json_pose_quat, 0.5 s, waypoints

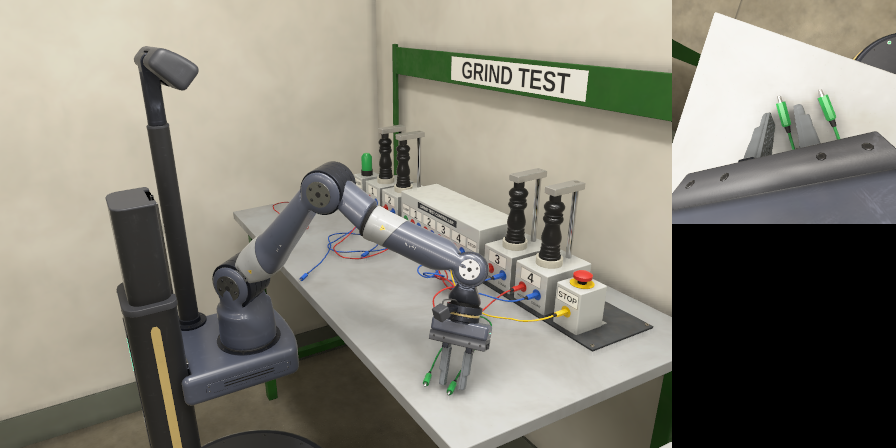R 337 -496 868, -34 -25 -91, -60 80 1, 28. Base. Camera -242 -1256 1581, 38 85 -37, 90 -43 -5
{"arm": {"position": [0.337, -0.496, 0.868], "rotation": [0.207, 0.310, -0.925, 0.066], "gripper": 0.028}, "base": [0.000, 0.000, 0.000]}

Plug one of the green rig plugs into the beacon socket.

{"arm": {"position": [0.336, -0.496, 0.865], "rotation": [0.208, 0.306, -0.927, 0.065], "gripper": 0.000}}
